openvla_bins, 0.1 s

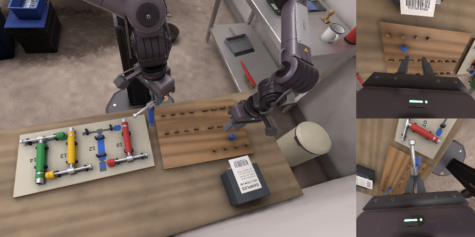R -64 -57 598, -2 49 87, -69 -64 34, 7. L 194 33 708, -29 49 82, -93 6 -36, 34. Base. Camera 1522, 11 -48 -87

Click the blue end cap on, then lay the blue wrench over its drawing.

129 129 128 127 136 150 0 135 131 133 130 137 123 78 128 128 128
